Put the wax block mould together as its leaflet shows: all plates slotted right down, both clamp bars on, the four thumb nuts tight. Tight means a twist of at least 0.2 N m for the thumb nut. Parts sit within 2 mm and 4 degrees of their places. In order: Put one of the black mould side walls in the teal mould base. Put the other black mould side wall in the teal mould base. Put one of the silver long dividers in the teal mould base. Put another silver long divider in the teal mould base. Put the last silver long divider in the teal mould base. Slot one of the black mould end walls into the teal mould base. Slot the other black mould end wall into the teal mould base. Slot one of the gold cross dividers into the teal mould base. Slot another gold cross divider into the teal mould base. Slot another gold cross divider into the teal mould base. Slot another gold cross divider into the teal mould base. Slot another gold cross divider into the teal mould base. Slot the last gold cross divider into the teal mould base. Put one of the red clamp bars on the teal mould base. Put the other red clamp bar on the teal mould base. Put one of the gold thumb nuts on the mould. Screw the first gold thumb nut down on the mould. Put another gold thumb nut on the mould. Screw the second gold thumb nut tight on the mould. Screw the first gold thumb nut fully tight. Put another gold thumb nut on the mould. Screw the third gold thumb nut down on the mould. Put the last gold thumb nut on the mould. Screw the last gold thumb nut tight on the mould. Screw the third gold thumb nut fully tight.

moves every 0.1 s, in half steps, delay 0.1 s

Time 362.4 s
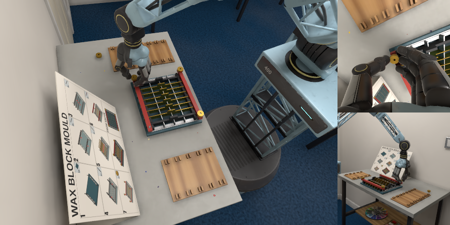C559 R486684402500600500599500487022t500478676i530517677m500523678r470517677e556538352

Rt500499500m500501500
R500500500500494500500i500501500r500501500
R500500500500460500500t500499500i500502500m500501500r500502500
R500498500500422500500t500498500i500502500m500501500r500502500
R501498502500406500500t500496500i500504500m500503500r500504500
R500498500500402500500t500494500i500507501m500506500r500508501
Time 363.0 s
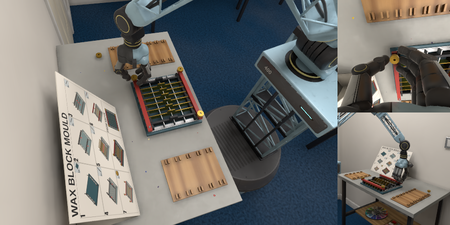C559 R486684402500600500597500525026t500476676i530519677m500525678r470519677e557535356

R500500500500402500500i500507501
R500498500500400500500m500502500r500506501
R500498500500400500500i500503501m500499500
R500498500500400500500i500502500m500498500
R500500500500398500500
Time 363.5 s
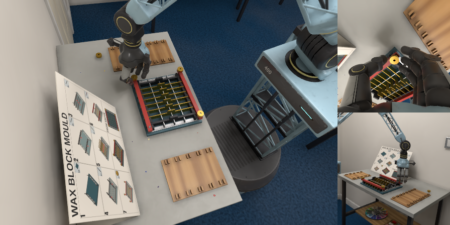C559 R486683402500600501538499593035t500471676i530526678m500529678r470527678e557529369

R500500500498396501500
R500500500498394501500
R503500501499394498500
R500500500500394500500
R499498498500394500500
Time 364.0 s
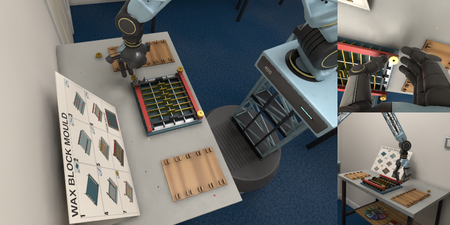C559 R486684402500600501444499583034t500471676i530527678m500528678r470527678e558526383

R500498500500394500500
R500500500499394498500
R500500500499396498500
R500500500497396499500
R502500499498394501500
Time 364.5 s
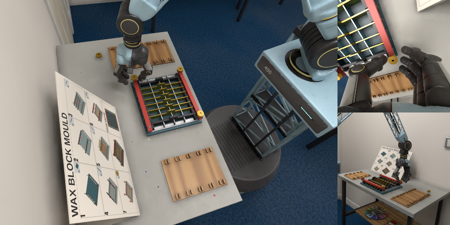C559 R485683402500600501400500498034t500471676i530527678m500528678r470527678e559525396

R500500500500394500500
R500500500500394500500
R500500500499394498500
R503500501499394498500
R500500500498394501500
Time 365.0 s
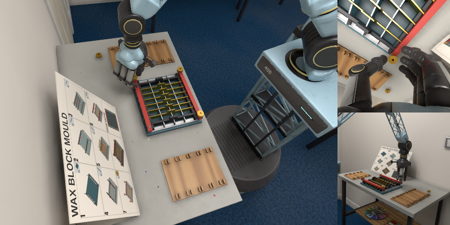C559 R486683402500600501448501415034t500471676i530527678m500528678r470527678e559525410

R499500498498396501500
R500500500500400500500
R502500499500400500500e502516556
R502500499500398500500
R501500502500398500500
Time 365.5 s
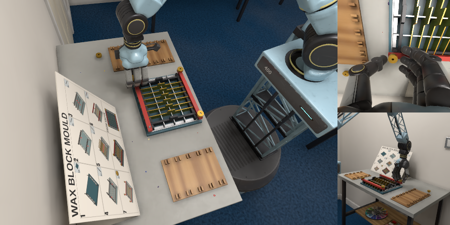C559 R486683401500600501540501408034t500471676i530527678m500528678r470527678e560529424

R500500500500400500500
R500500500500402500500
R500500500497402499500
R500502500499420498500
R500500500500460500500
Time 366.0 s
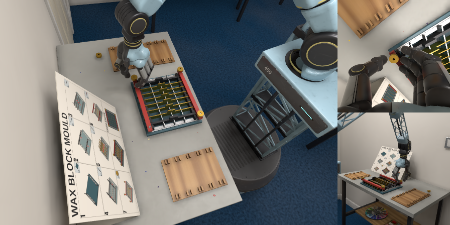C559 R486683402500600500597500477034t500471676i530527678m500528678r470527678e560534438

hold
hold
hold
R503502501500500500500t500503500i500497500m500496500r500497500
Rt500505500i500496500m500494500r500495500
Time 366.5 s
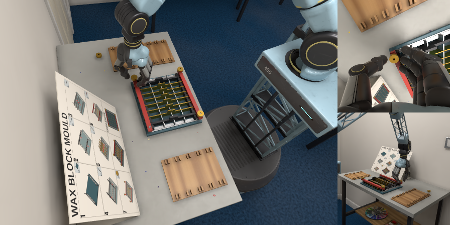C559 R486684402500600501599500487034t500471676i530527678m500528678r470527678e561535441

Rt500505500i500496500m500494500r500495500
Rt500505500i500496500m500495500r500495500
Rt500504500i500496500
Rt500504498i500499499m500497498r500498499
Rt500509497i500497499m500494498r500496499
